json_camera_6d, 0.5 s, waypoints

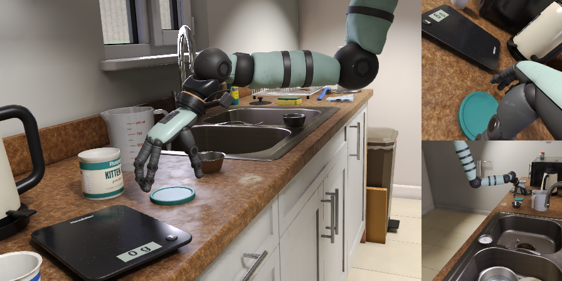R -74 74 857, 6 98 21, -86 16 -49, 96, tips 15 -11 123, 26 106 124, 5 104 125, -15 99 123, -39 97 106. Base. Camera 429, -6 -97 -21
{"arm": {"position": [-0.074, 0.074, 0.857], "rotation": [0.510, 0.150, -0.847, -0.858, 0.159, -0.488], "gripper": 0.096, "thumb": [0.015, -0.011, 0.123], "index": [0.026, 0.106, 0.124], "middle": [0.005, 0.104, 0.125], "ring": [-0.015, 0.099, 0.123], "little": [-0.039, 0.097, 0.106]}, "base": [0.000, 0.000, 0.000]}

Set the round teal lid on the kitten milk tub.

{"arm": {"position": [-0.072, 0.102, 0.862], "rotation": [0.510, 0.150, -0.847, -0.858, 0.159, -0.488], "gripper": 0.096, "thumb": [0.015, -0.012, 0.123], "index": [0.026, 0.105, 0.124], "middle": [0.005, 0.106, 0.126], "ring": [-0.016, 0.106, 0.122], "little": [-0.040, 0.102, 0.103]}, "base": [0.000, 0.000, 0.000]}
